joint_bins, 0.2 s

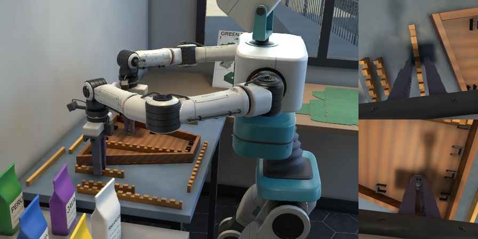R joints 79 17 -76 78 -103 98 -28, 516 -66 880, 0 0 -100, 100 -5 0, 10. L joints 89 40 -93 83 -90 86 -139, 533 235 874, 0 0 -100, -4 -100 0, 26. Torso joints 331. Base. Camera 91 1547 1617, 14 -91 -39, -99 -16 2

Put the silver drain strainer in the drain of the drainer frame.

128 128 128 128 128 128 128 1 127 128 128 128 127 127 128 52 128 128 128 128
